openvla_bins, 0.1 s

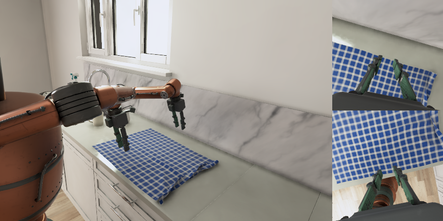R -209 169 1003, 11 89 44, 71 24 -66, 39. L 86 90 1285, 18 85 50, 70 25 -67, 40. Camera 1524, 5 -95 -31

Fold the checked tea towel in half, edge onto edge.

128 129 128 128 128 128 73 128 130 128 128 128 128 74
